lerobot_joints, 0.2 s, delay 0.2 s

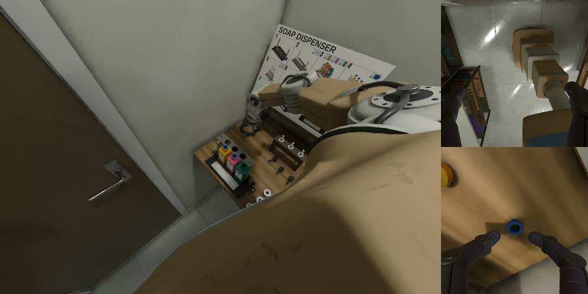R joints 56 43 -99 40 -41 -2 46, 420 -552 886, 17 -16 -97, 71 71 0, 35, tips 0 -26 146, 0 26 147. L joints 144 20 -122 95 -84 57 -119, 332 229 1367, -18 0 -98, 0 -100 0, 126, tips 0 75 146, 0 -74 147. Torso joints 724. Base. Head -40 55. Camera 71 -49 1583, 44 -37 -82, -64 -77 0
{"right_j1.pos": 56.4, "right_j2.pos": 43.5, "right_j3.pos": -98.5, "right_j4.pos": 39.5, "right_j5.pos": -40.8, "right_j6.pos": -2.3, "right_j7.pos": 46.1, "right_grip.pos": 28, "right_thumb_x.pos": 0.0, "right_thumb_y.pos": -26.4, "right_thumb_z.pos": 146.0, "right_index_x.pos": 0.0, "right_index_y.pos": 25.6, "right_index_z.pos": 146.6, "left_j1.pos": 143.5, "left_j2.pos": 20.0, "left_j3.pos": -122.1, "left_j4.pos": 95.5, "left_j5.pos": -84.2, "left_j6.pos": 57.3, "left_j7.pos": -119.3, "left_grip.pos": 100, "left_thumb_x.pos": 0.0, "left_thumb_y.pos": 74.6, "left_thumb_z.pos": 146.0, "left_index_x.pos": 0.0, "left_index_y.pos": -74.0, "left_index_z.pos": 146.6, "t1.pos": 724.4, "forward.pos": 0.0, "left.pos": 0.0, "turn_left.pos": 0.0, "pan.pos": -40.0, "tilt.pos": 54.9}

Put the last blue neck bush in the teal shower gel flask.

{"right_j1.pos": 53.9, "right_j2.pos": 29.1, "right_j3.pos": -120.6, "right_j4.pos": 13.4, "right_j5.pos": -32.2, "right_j6.pos": 21.4, "right_j7.pos": 57.4, "right_grip.pos": 28, "right_thumb_x.pos": 0.0, "right_thumb_y.pos": -26.2, "right_thumb_z.pos": 146.0, "right_index_x.pos": 0.0, "right_index_y.pos": 26.1, "right_index_z.pos": 147.0, "left_j1.pos": 143.6, "left_j2.pos": 20.0, "left_j3.pos": -122.0, "left_j4.pos": 95.6, "left_j5.pos": -84.2, "left_j6.pos": 57.3, "left_j7.pos": -119.2, "left_grip.pos": 100, "left_thumb_x.pos": 0.0, "left_thumb_y.pos": 74.6, "left_thumb_z.pos": 146.0, "left_index_x.pos": 0.0, "left_index_y.pos": -74.0, "left_index_z.pos": 146.6, "t1.pos": 724.3, "forward.pos": 0.0, "left.pos": 0.0, "turn_left.pos": 0.0, "pan.pos": -39.9, "tilt.pos": 54.9}
